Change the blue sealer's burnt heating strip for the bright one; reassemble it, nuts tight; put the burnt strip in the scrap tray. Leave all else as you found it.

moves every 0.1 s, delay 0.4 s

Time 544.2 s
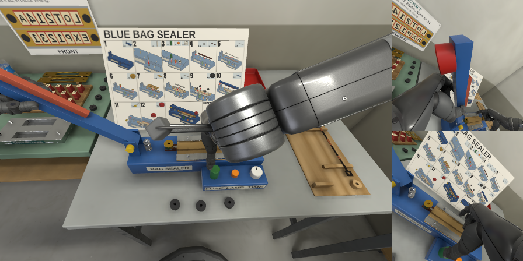C550 R510585309500600500493500600064t517493624i515601625m506543574r490540566l478540559e587513296 L428551311598517506506500400016t515475624i515434626m506455562r490457555l478459551e366551208 E496540

R497496494t500512501i500489501
R494495489t500516501i500488501
R490497484t500513500i500487500
R487498480t500512500i500487500e478490502
R485499478t500513500i500487500e474489502
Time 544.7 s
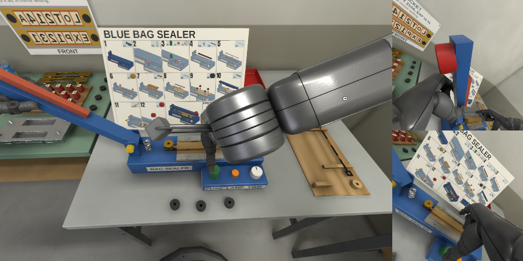C550 R510585308500600500493500600066t515491624i515602625m506543574r490540566l478539559e587513296 L428551311598517506506500400016t515475624i515434626m506455562r490457555l478459551e366551208 E496540

R484499475t500514500i500487500
R483499475t500511500i500489500
R482499474t500499500i500498500
R483500474t500503499i501495499m500500498r500500498l501500499
R483504475500501501500t500501500i500497500m500500501r500500501l501500501
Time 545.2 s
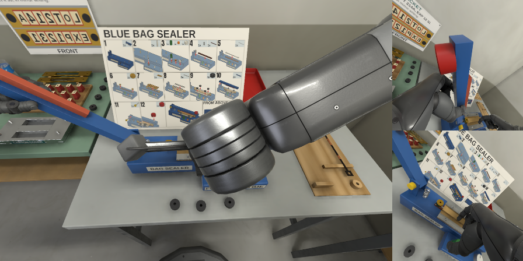C550 R503584299500600500493500600034t516513624i515580625m506543574r490540566l478539559e578508296 L428551311598517506506500400016t515475624i515434626m506455562r490457555l478459551e366551208 E496540

R484509477t500504500m500500501r500500501
R487516481t499500500i499501500r500500501
R492521486t500505499i500496499m500500499r500500498l500500499
R497523492t500501500i500499500m499500500r500500499l500499500e477509503
R499522497t500502500i500498500e484513506
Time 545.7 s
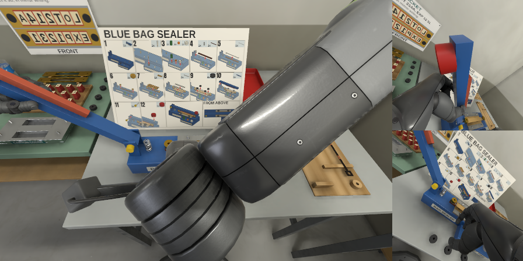C550 R493585285500600500494500600022t516521624i515571625m507543574r490540566l479539559e557505297 L428551311598517506506500400016t515475624i515434626m506455562r490457555l478459551e366551208 E496540

R501519499t500504500i500496500m500500497r500500498l500500498e490519510
R502515500t500500501i500501500m500500501r500500501l500501500e494522511
R501511499t500499500m500500501r500500501l500500501e494518508
R501509499e496515507
R501506499e497512505
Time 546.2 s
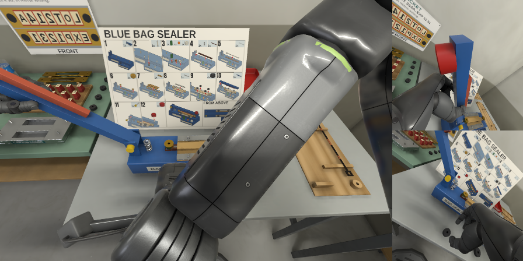C550 R491597281500600500494500600017t515524624i515569625m506543573r490540565l479539559e546511300 L428551311598517506506500400016t515475624i515434626m506455562r490457555l478459551e367551208 E496540

Re499506503
hold
hold
hold
hold
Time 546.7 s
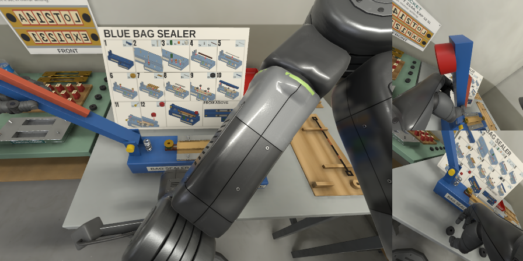C550 R491601281500600500494500600019t515523624i515571625m506543574r490540566l478539560e545518303 L428551311598517506506500400016t515475624i515434626m506455562r490457555l478459551e367550208 E496540

Lt502485497
hold
hold
hold
hold
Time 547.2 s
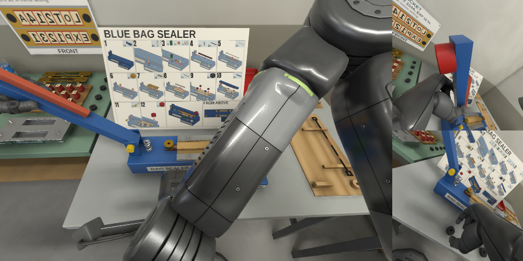C550 R491601281500600500494500600019t515523624i515571625m506543574r490540566l478539560e545518303 L428551311598517506506500400016t515475624i515434626m506455562r490457555l478459551e367551208 E496540

R500505501e499514506
R500511502e500524510
R501514501e497527509
R501511500e497520506
R501507499e498513504
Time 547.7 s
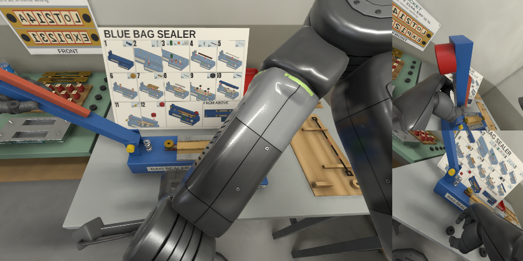C550 R491601281500600500494500600019t515523624i515571625m506543574r490540566l478539560e545518303 L428551311598517506506500400016t515475624i515434626m506455562r490457555l478459551e367551208 E496540

hold
hold
hold
hold
hold
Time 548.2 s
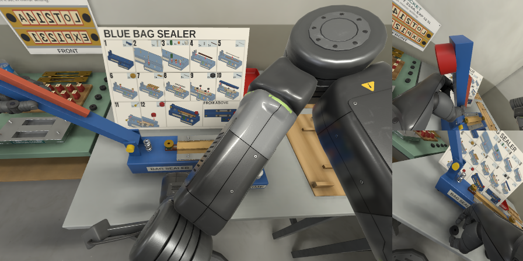C550 R490607282500600500494500600019t515523624i515571625m506543574r490540566l478539560e545529307 L428551311598517506506500400016t515475624i515434626m506455562r490457555l478459551e367551208 E496540

Rt500502500i500499500e500504501
R501499499500501500500t500504500i500497500e501508503
Re500506502
R501499500500500500500t500504500i500497500
Rt500503500i500497500
R501499499t499503500i499497500
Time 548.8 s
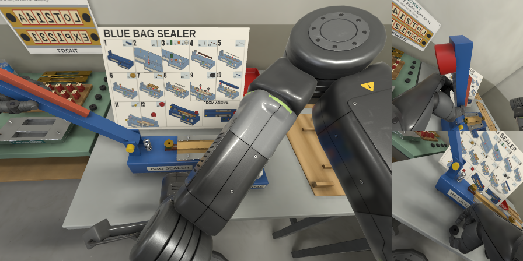C550 R490607282500600500494500600019t515523624i516570625m506543574r490540566l478539560e545530307 L428551311598517506506500400016t515475624i515434626m506455562r490457555l478459551e367551208 E496540

Rt499503500i499496500
Rt500503500i500496500
R501497499t500499500i500499500
R501486499t501504499i501496499m500500499r500500499l500500499
R501471500500499500500t501508498i501492498m500500497r500500497l501500497
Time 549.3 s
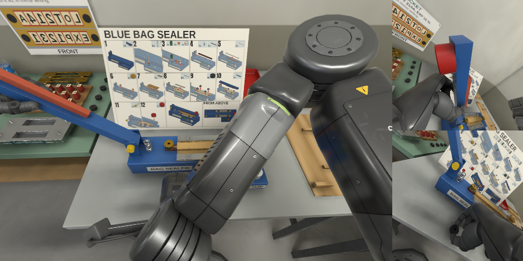C550 R490607282500600500495500600011t515528624i516566625m506543574r490540566l478539560e545531308 L428551312598517506506500400016t515475624i515434626m506455562r490457555l478459551e367551208 E496540

R501457503500494500500t501511497i501490497
R503450509500488500500m500500497r500500497l501501497
R506457525500481500500t501511497i502490497m500500497r500500497l501501497
R508471541500476500500i502490497m500500497
R510485554500473500500m500500497r500500497l500500498
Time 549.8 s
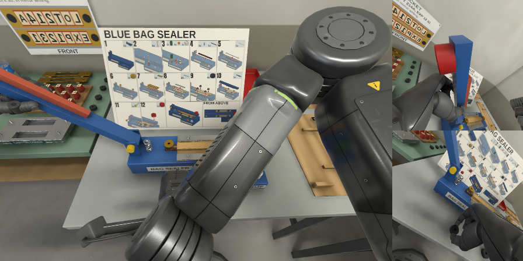C550 R490599282500600500493500600009t515530624i516564625m506543572r490540564l479539558e550525306 L428551312598517506506500400016t515475624i515434626m506455562r490457555l478459551e367551208 E496540

R511494557501473500500m500500497r500500497l500500498
R511499558501473501500
R510502553501473501500m500500497r500501498l500501498
R508507542501473500500
R506510528501474500500
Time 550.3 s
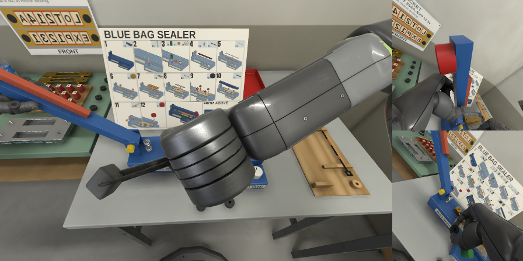C550 R493583301500600499456501590008t515530624i516564625m506543568r490540560l479540554e582527304 L428551312598517506506500400016t515475624i515434626m506455562r490457555l478459551e366551208 E496540

R503510513501484501500m500501498r500501499l500501499
R501508503501494501500
hold
R501501498m500501499r499501499
R501499499500500500500
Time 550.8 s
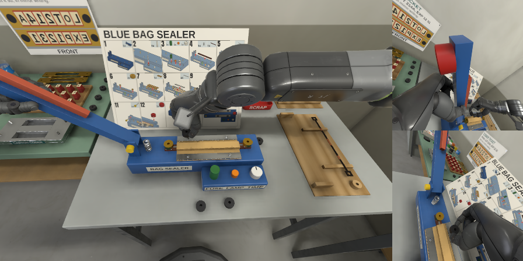C550 R496586322500600499423501564008t515530624i516564625m506543564r490541558l479541552e594536301 L428551311598517506506500400016t515475624i515434626m506455562r490457555l478459551e366551208 E496540

hold
hold
R501499499
hold
hold
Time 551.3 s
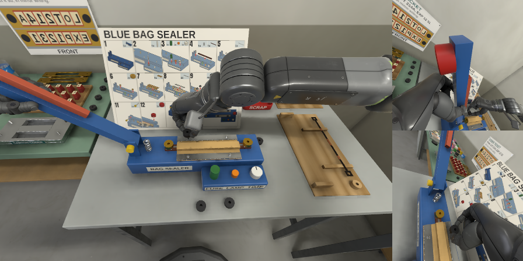C550 R496588323500600500420500559009t515530624i516564625m506545562r490542556l478542551e595538301 L428551311598517506506500400016t515475624i515434626m506455562r490457555l478459551e366551208 E496540

hold
R502501498
R502502498
R501503498
R501503498
R501503498 Lt503485496
R501503499
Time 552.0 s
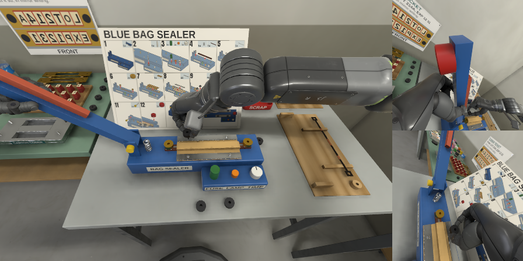C550 R496588323500600500420500559009t515530624i516564625m506545562r490542556l478542551e596538301 L428551311598517506506500400016t515475624i515434626m506455562r490457555l478459551e366551208 E496540

R501501500
hold
hold
R501500500500520499500
R501500499500540499500
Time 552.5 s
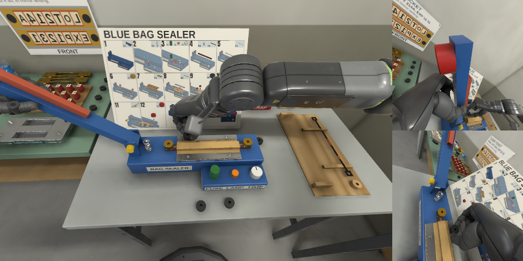C550 R496590323500600500420500559009t515530624i516564625m506545562r490542556l478542551e596539302 L428551311598517506506500400016t515475624i515434626m506455562r490457555l478459551e366551208 E496540

R500500499500551500500
R501500500500556500500
R501500500500558500500
R500500500501559500500e441485510
R501500500501559499500e440475503
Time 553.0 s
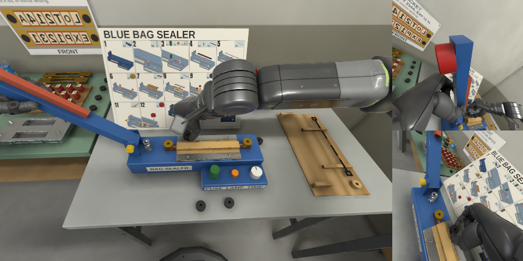C550 R496590323501600500438501578009t515530624i516564625m506545562r490542556l478542551e591537303 L428551312598517506506500400016t515475624i515434626m506455562r490457555l478459551e366551208 E496540

R501500500500559499500t504511497i500492498r500501499e441464495
R501500500500558499500e446466489
R501499500501559499500e450475488
R502499500501560500500
R501500501500559500500e478525506
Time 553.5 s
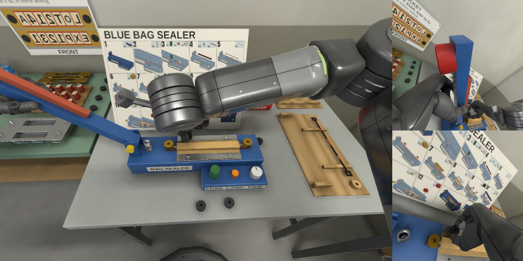C550 R496590323500600499543501590009t514530624i516563625m506545562r490542556l478542551e561525307 L428551312598517506506500400016t515475624i515434626m506455562r490457555l478459551e366551209 E496540

R502500501500559500500
R502500500500559500500e487518504
R502500500500559500500
R501500500500558500500
R502500500500558500500e510510505
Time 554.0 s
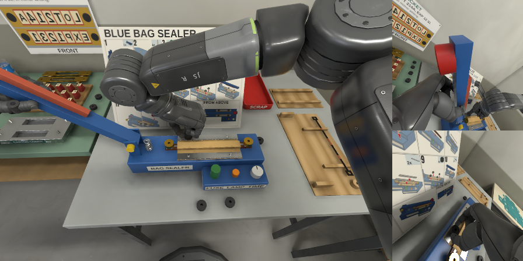C550 R497591323500600500600500508009t514530624i515564625m506545562r490543556l478542551e545527306 L428551312598517506506500400016t515475624i515434626m506455562r490457555l478459551e367551209 E496540

R502500500500559500500
R502499500500559500500e529501503
R502500500500560501500
R502500500500560501500
R502499500500560501500
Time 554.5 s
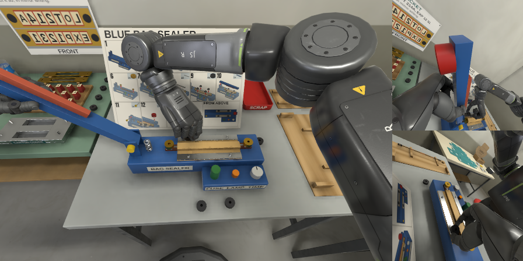C550 R497590323500600500558500418009t514531623i515564625m506545562r490543556l478542551e548531308 L428551311598517506506500400016t515475624i515434626m506455562r490457555l478459551e367551208 E496540

R502499500500559501500
R501499500500559501500
R501499499500559501500
R501499499500558501500i502488497
R501499499500559501500
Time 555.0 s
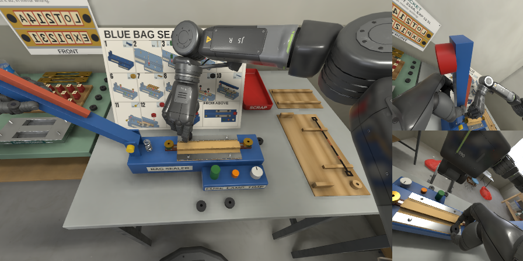C550 R497590323501600500467501406009t515531623i515565625m506545562r490543556l478542551e565530308 L428551311598517506506500400016t515475624i515434626m506455562r490457555l478459551e367551208 E496540

R500499498500556501500e498442469
R501499499500541501500
R501499499500520501500
hold
hold
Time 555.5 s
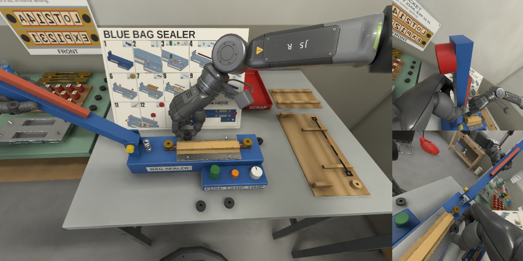C550 R496591323501600500402501481009t517531623i515564625m506545562r490543556l478542551e585517299 L428551311598517506506500400016t515475624i515434626m506455562r490457555l478459551e366551208 E496540

R501499499501500500500
R501499499
Rt500510498i501491498
R501498499t500505499i500496499
R500497499t501500500i500500499
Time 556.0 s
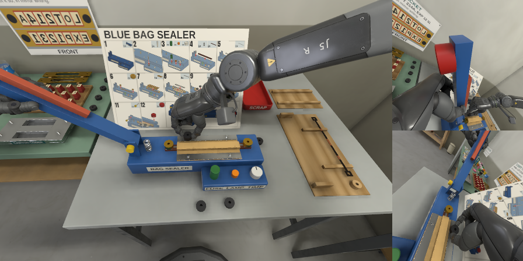C550 R496591323500600499402500518009t516530624i515564625m506545562r490543556l478542551e581503292 L428551312598517506506500400016t515475624i515434626m506455562r490457555l478459551e366551208 E496540

R500497499500485500500t500499500i500501500
R500498499500461500500t500498500i500501500
R502499500500444500500t500499499i500503500
R502500501500438500500t500498500i500503500e480547530
R501499499500437500500t500498500
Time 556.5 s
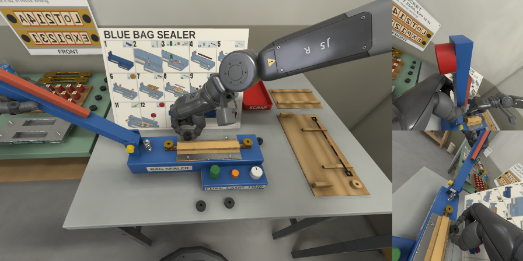C550 R496590323500600500401500516011t516529624i515565625m506545562r490543556l478542551e583506293 L428551312598517506506500400016t515475624i515434626m506455562r490457555l478459551e366551208 E496540

R500499498500438500500
R501499498500438500500t500499500i500501500m500499504r500499502l500499502
R501499498500438499500t499498500m500499506r500498506l500499503
R501499499500437499500i500501500m500500506
R501499499500437499500i500501500m500501504l501499505
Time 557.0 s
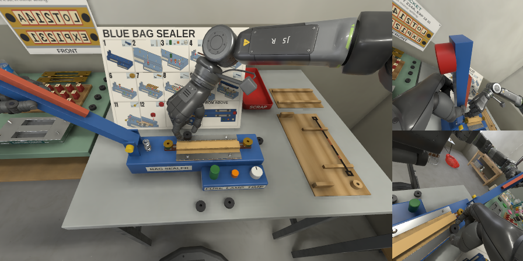C550 R496589322500600500434500425015t516526624i515568625m506545562r490543556l478542551e573528306 L428551311598517506506500400016t515475624i515434626m506455562r490457555l478459551e366550208 E496540

R501500499501437499500m500501504r500500502
R501499499501438499500m500500502r500500502l501499504e467490493
R501498499501438499500m500500502r500500502
R501498499501437499500m500500502r500500502
R501499499501437500500r500500502l500500501
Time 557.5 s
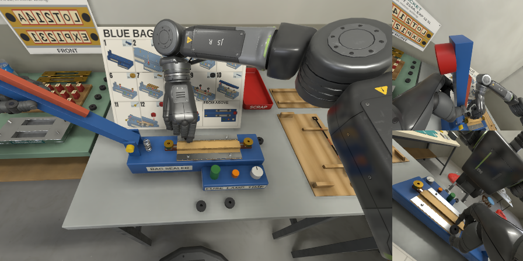C550 R496590322499600499539499408018t515524624i515570625m506545569r490541562l478540556e549532308 L428551311598517506506500400016t515475624i515434626m506455562r490457555l478459551e367550208 E496540

R501499499501437500500m500500502e507481495
R501498499501438500500e507463487
R501498499500438500500m500499501r500500501e514458484
R502498499500438499500m500499501
R502499499500439500500e539493499
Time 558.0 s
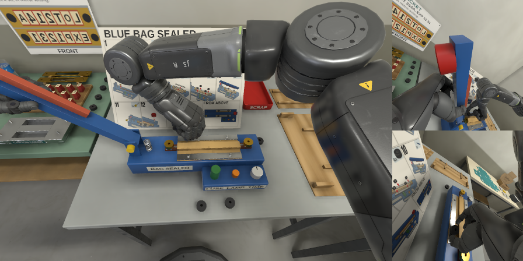C550 R497590323500600500600500495018t515524624i515570625m506545572r490541565l479539559e545525306 L428551311598517506506500400016t515475624i515434626m506455562r490457555l478459551e367551208 E496540

R501500499500439500500
R501499499500438500500
R501498498500437500500
R501498498500437500500e559514493
R501499499500443501500
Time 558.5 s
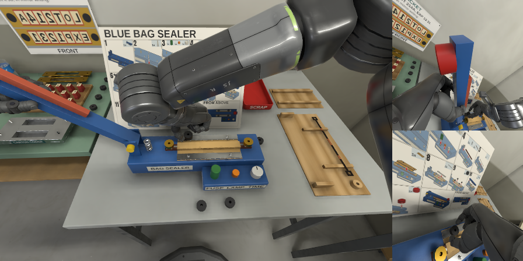C550 R497590323500600500557500582017t515524624i515570625m506544574r490541566l479539559e556513302 L428551311598517506506500400016t515475624i515434626m506455562r490457555l478459551e367551208 E496540

R501499500500451501500
R501499500500456501500e528515494
R501498501500470501500
R501499501500487501500
hold
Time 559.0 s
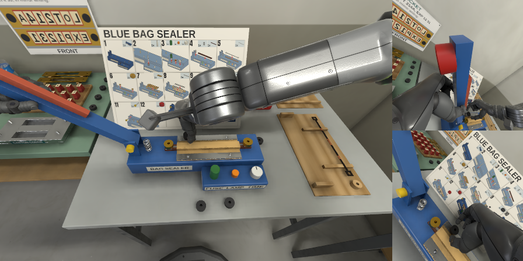C550 R496590322501600500445501584017t515524624i515570625m506543574r490541566l479539559e588520299 L428551311598517506506500400016t515475624i515434626m506455562r490457555l478459551e366551208 E496540

hold
hold
R502500499t500505500i500494500
Rt500504500i500495500
R501500499500503500500t500504499i500496499m500500499r500500499
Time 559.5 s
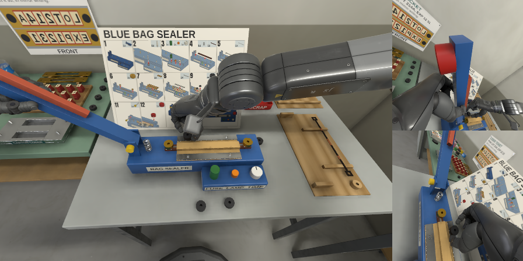C550 R496590323500600500420500560017t515524624i515570625m506543574r490541566l479539559e593523298 L428551311598517506506500400016t515475624i515434626m506455562r490457555l478459551e366551208 E496540

R501499499500517500500t500500501i500499500m500500501r500499500e492498503
R501499499500533500500t500498500i500496500
R500499499500544500500i500501500m500500501
R500498499500554500500t500504499i500496499m500500499r500500499
R500499499500560500500t500509498i501493498m500500497r500500497l500500497e444482509
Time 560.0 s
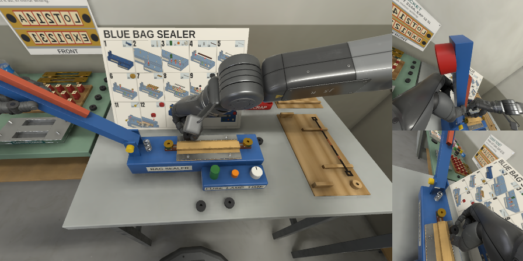C550 R496590323500600500423500563012t515528624i515565625m506543573r490541566l479539559e592523299 L428551311598517506506500400016t515475624i515434626m506455562r490457555l478459551e366551208 E496540

R501499499500562500500t500512498i501490498l501500497
R502499499500563499500t501509498i501491497m500500497r500500497
R502500499500563499500t503510498i501491497m500500497r500500497l501501498
R501500499500563499500i501490497m500500497l501500498
R501499499500562500500m500500497r500500497l500500498e456509501
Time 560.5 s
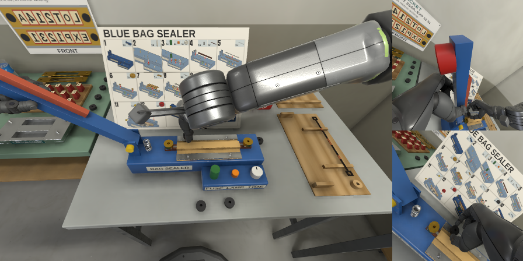C550 R496590323499600499501501600009t514529624i516563625m507543573r490540564l478539558e569516302 L428551311598517506506500400016t515475624i515434626m506455562r490457555l478459551e366551208 E496540

R501499499500562500500m500500497r500500497l500500498e469523506 Le500500500
R501499499500562500500e479534510
R501500499500562500500m500500497r500501498l500501498e485525506
R501500499500562500500e489513502
R501500499500562500500m500500497r500501498l500501498
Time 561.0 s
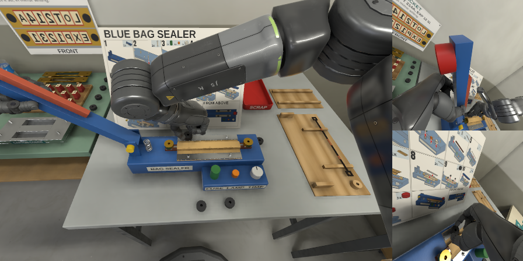C550 R497590323500600500585500552008t514530624i515563625m507544569r490540561l479540555e550518304 L428551311598517506506500400016t515475624i515434626m506455562r490457555l478459551e367551208 E496540

R501500499500563500500
R501500499500562501500e518506505
R501500500501561501500m500501499r500502499l500501499
R501499500501562500500
R501500500500563501500
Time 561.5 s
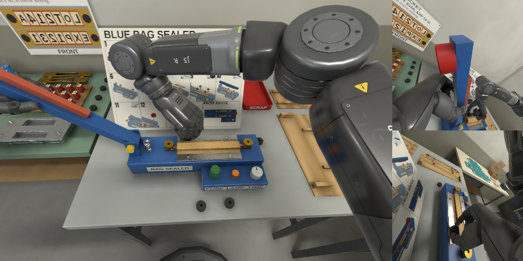C550 R497590323501600500577499437008t515531624i515564625m507544564r490541557l478541552e545531307 L428551311598517506506500400016t515475624i515434626m506455562r490457555l478459551e367551208 E496540

R501500500500563501500
R501499500500563501500
R501499500501562501500
R501499500501562501500
R501499499501563501500
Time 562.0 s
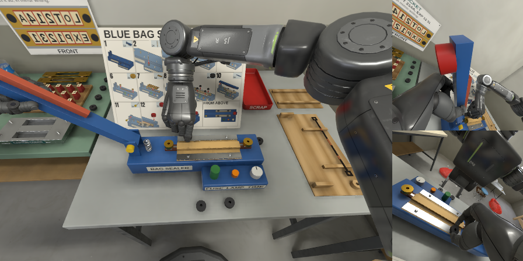C550 R496590323501600500488500401008t516531624i515564625m507545563r490542556l478542551e560530309 L428551311598517506506500400016t515475624i515434626m506455562r490457555l478459551e366551208 E496540

R500499499501562501500e514447469
R500499499501555501500t499507498i502491498r499501500
R501499499501532501500t499509497i502490497
R501499499501511501500
Rt501511497
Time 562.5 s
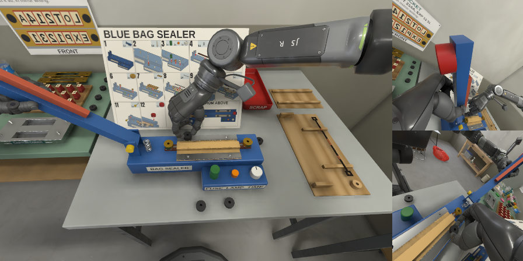C550 R496590323501600499405501468008t517531624i515563625m507545563r490542556l478542551e584520301 L428551311598517506506500400016t515475624i515434626m506455562r490457555l478459551e366551208 E496540

hold
hold
R501499500500500500500
Rt501507499i500494499
Rt500501500i500499500
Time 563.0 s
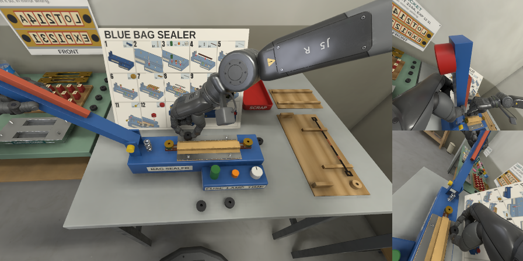C550 R496590323500600500402500519009t514530624i516562625m507545563r490543556l478542550e581503291 L428551312598517506506500400016t515475624i515434626m506455562r490457555l478459551e366551208 E496540

Rt500499500i500501500
Rt500499500i500501500
R501499499t500498500i500502500
Rt500498500i500502500
Rt500497500i501503500
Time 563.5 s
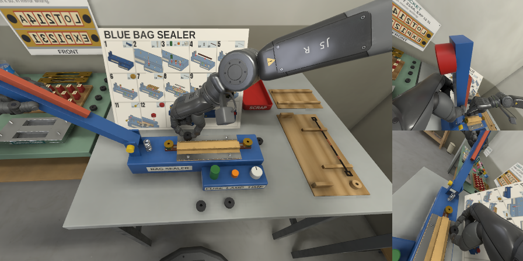C550 R496590323500600500402500518009t515529624i516563625m507545563r490543556l478542550e581503292 L428551312598517506506500400016t515475624i515434626m506455562r490457555l478459551e366551209 E496540

Ri500502500m500499502r500499502l500499501
Rt500498500i499502500m500499506r500497503l500499503
Ri499502500m500499508r501497505l501498506
R501499499500492500500t500499500i499502500m500499507r500499506l501499504
R501499499500470500500m499500505r500500505
